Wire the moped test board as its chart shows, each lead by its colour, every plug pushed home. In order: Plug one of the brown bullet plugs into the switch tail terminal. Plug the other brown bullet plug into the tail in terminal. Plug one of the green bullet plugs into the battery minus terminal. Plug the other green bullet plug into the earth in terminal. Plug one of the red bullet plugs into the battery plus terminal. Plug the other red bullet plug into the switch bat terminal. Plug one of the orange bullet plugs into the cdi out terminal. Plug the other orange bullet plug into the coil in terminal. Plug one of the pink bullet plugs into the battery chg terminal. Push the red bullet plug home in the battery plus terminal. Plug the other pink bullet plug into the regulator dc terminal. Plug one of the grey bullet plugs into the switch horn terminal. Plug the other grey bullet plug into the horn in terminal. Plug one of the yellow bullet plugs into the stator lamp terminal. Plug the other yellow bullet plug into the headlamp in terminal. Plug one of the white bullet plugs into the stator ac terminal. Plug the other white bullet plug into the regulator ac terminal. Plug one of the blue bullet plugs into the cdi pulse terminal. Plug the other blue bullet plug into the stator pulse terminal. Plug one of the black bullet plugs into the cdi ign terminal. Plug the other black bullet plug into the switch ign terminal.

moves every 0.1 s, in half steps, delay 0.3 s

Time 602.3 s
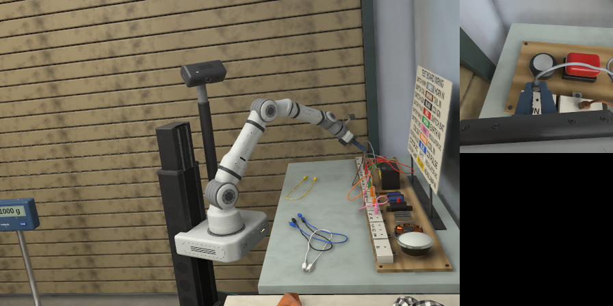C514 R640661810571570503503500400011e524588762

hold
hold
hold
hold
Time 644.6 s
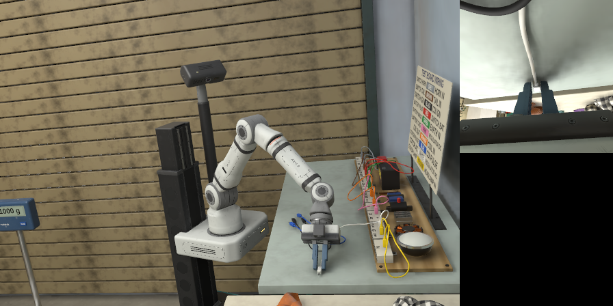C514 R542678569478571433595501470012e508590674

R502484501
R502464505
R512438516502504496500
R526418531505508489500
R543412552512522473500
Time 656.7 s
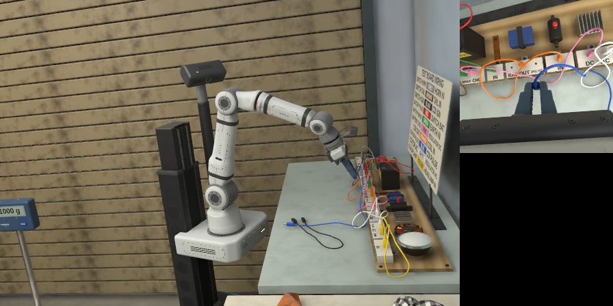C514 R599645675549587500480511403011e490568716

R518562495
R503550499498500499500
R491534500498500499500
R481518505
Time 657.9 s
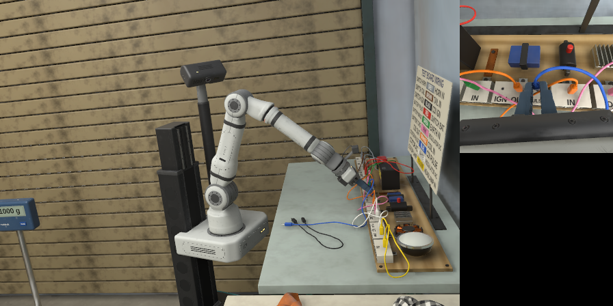C514 R610662675570571495493500400011e499570713

R501512498
R500510500
R501514498
R501520498
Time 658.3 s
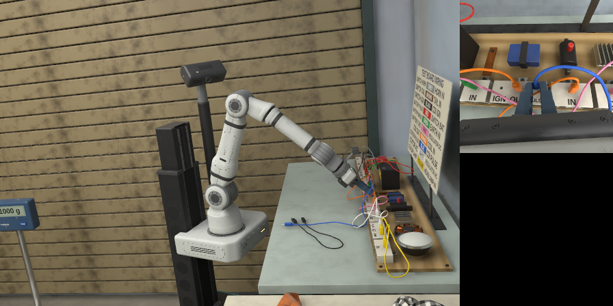C514 R610664675570571495493500400011e499571712

R503524499
R501502498501500503500
hold
hold
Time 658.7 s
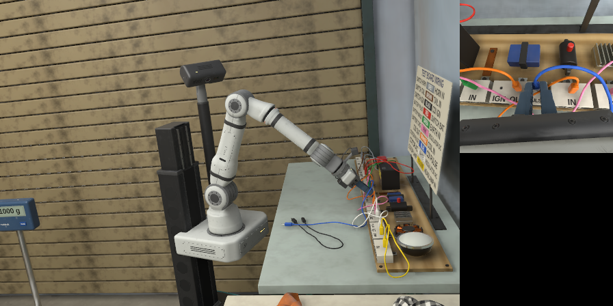C514 R610664675571570495493500400011e500571712

hold
hold
hold
R501500503501500503500
R501496503501500507500
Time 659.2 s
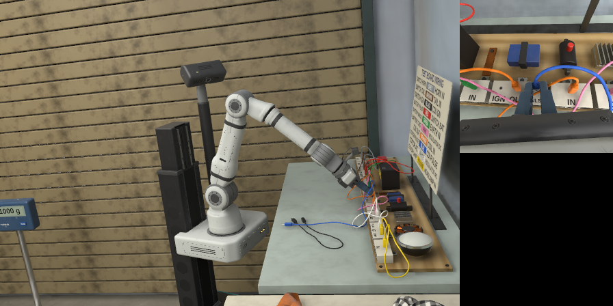C514 R610664674571571496493501400011e499571712

R503494503500500509500
R503490499500500509500
R500492500501500512500
R498498499500500515500
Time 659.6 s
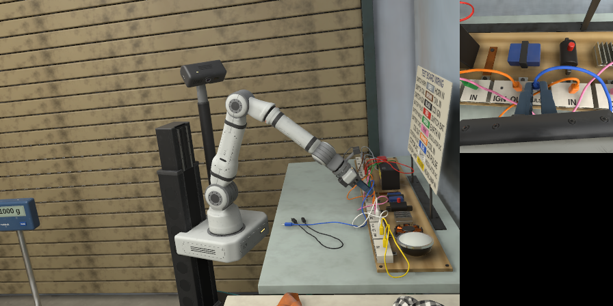C514 R611664675568573496493501400011e500571712

R498504499500500511500
R500510500
R498512499
R500512500
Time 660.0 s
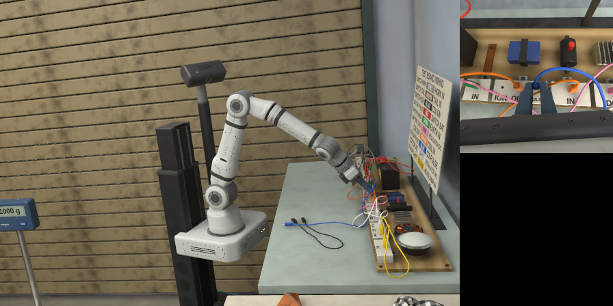C514 R611662675563578496493500400011e500571712

R500512500
R500514500
R500516500501500503500
R502520501
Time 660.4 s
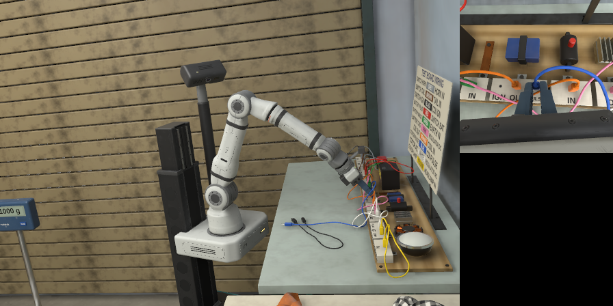C514 R611665675561579496493500400011e502571712

R502520501
R504524502
R504530500
R504534500
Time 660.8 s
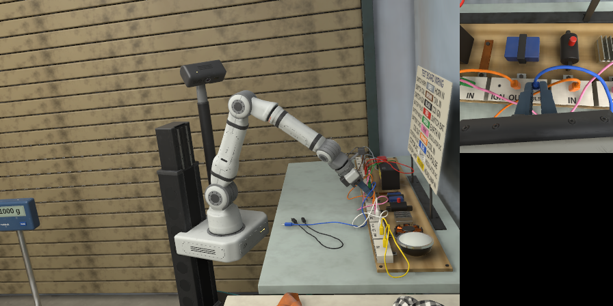C514 R611666675561579496493500400011e502572712

R503504499500500500500
R500500500501500503500
hold
R500498500500500500500
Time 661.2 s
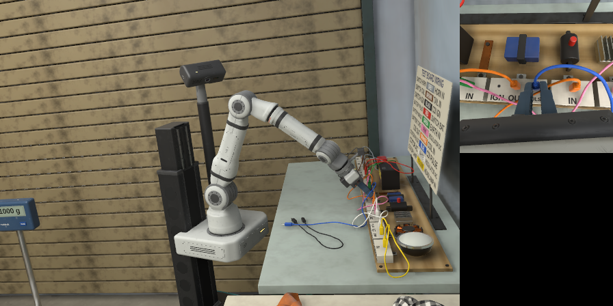C514 R611666675562578496493500400011e503572711

hold
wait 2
R499500502500500504500
R501498503501500512500
R502502501501500512500
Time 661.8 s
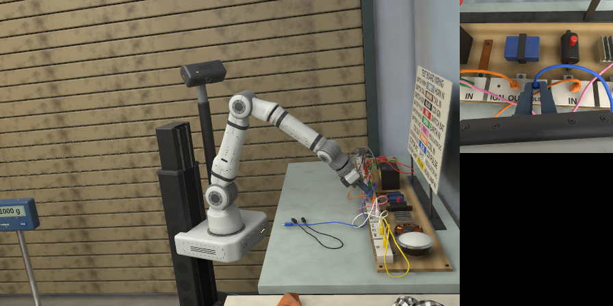C514 R611666674561579496493500400011e503572711

R500506500501500507500
R500512500
R500516500
R502522501
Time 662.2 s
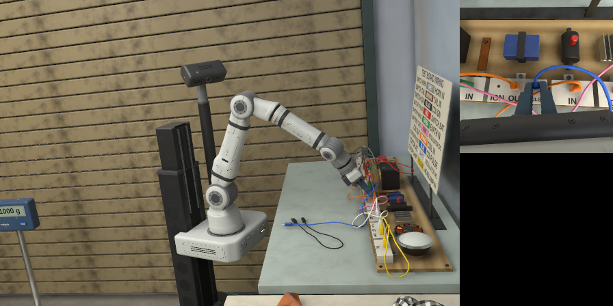C514 R611666674556583496493500400011e504572711

R502526501
R502530501
R504530500
R504534500
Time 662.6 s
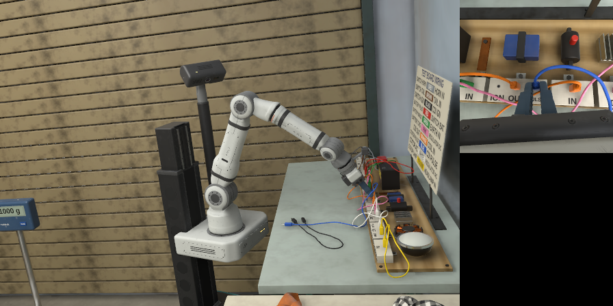C514 R611666675557582496493500400011e504573711

R504538500
R505504498500500500500
R503504499502500505500
hold
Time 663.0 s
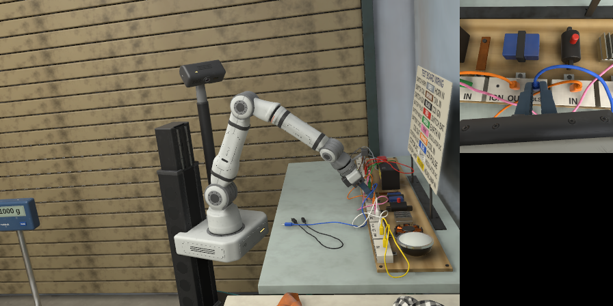C514 R611667675557582496493500400011e505573711

R503504499500500500500
hold
hold
R500500500
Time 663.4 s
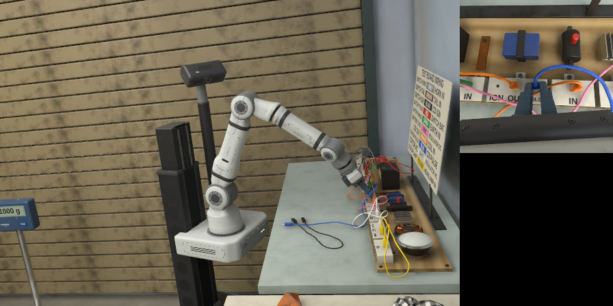C514 R611667675556583496493500400011e505573711

hold
hold
hold
R500500500500500500510
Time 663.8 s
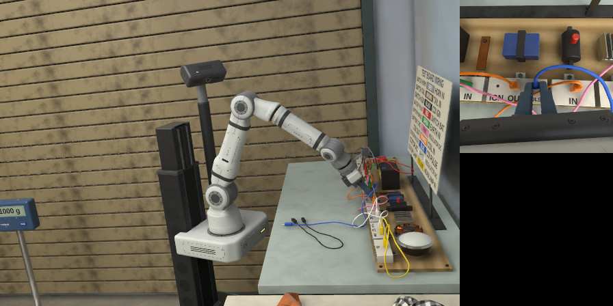C514 R611667675556582496493500400011e504573711

R500500500500500500509
hold
hold
hold
R496492500501500503500
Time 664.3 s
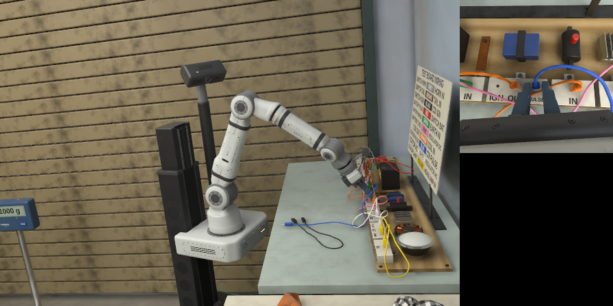C514 R611667675557582496493500400020e504573711

R488478501
R472452503501500503500
R454424506502500505506
R434408506505502518500
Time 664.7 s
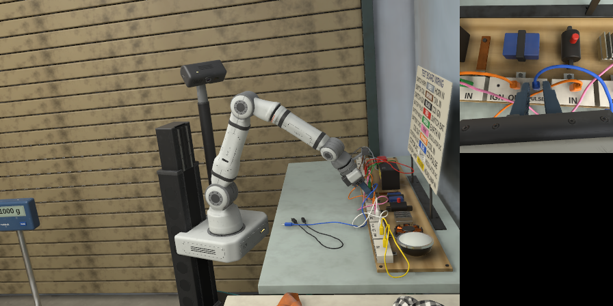C514 R611666675556583496493500400020e504573711

R418408503509506535500
R403424497511510549500
R392440487514512557500
R386462476516514562500
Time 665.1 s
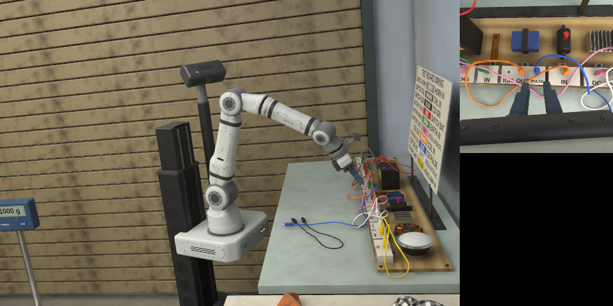C514 R600651676548587498492502400025e494569715

R382484465517514566500
R383508457517514571500
R388526451517514571500
R400546445518514569500
